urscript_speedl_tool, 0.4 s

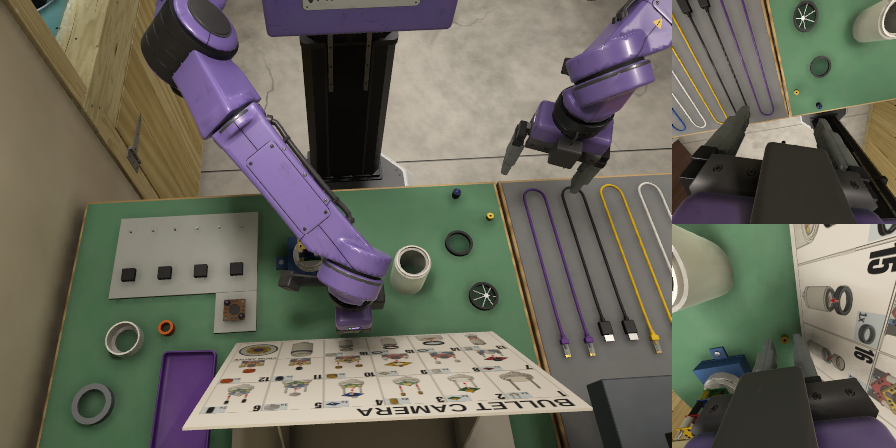R 21 763 231, 0 100 0, 6 0 -100, 26. L 314 622 414, 0 100 0, -94 0 33, 94. Base. Camera 796, 0 89 46, 100 0 0

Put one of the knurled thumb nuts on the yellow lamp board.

speedl(in_tool([0.000, 0.002, 0.035, 0.00, 0.02, 0.00]), a=5) # right
rq_move(184) # right
speedl(in_tool([0.000, 0.000, 0.000, 0.00, 0.00, 0.00]), a=5) # left
rq_move(0) # left
set_base([0.000, 0.000, 0.000])
